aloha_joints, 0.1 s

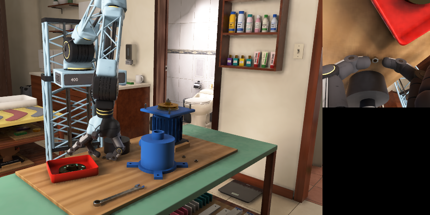R joints -7 53 -19 102 24 40 107, 661 -82 818, -19 2 -98, -67 -73 12, 22, tips 0 -24 157, 30 124 158, 0 22 160, -30 125 157. Torso joints 566. Base. Camera 1687 -441 1240, -84 50 -21, 51 86 2
[-0.119, 0.929, -0.334, 1.789, 0.416, 0.693, 1.859, 0.15, 0.000, -0.024, 0.157, 0.030, 0.124, 0.158, 0.000, 0.022, 0.160, -0.030, 0.125, 0.157, 0.566, 0.000, 0.000, 0.000]

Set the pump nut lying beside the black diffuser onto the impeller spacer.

[-0.119, 0.931, -0.333, 1.789, 0.416, 0.691, 1.859, 0.14, 0.000, -0.022, 0.158, 0.030, 0.124, 0.157, 0.000, 0.020, 0.160, -0.030, 0.124, 0.158, 0.565, 0.000, 0.000, 0.000]
